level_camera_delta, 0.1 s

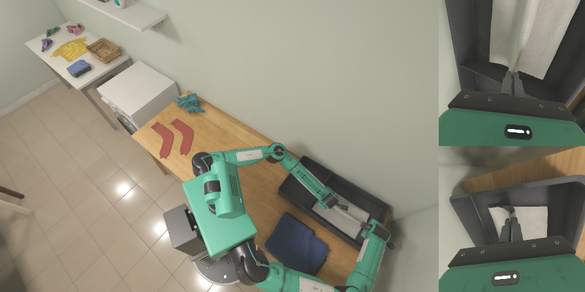R 728 1319 239, 27 91 31, -60 41 -69, 4. L 543 1314 406, 28 91 31, -60 41 -68, 4. Base. Camera 1415, -7 84 53, 100 8 0

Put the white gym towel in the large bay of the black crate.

R491517490497500503498 L491517490497500503498 B500500500
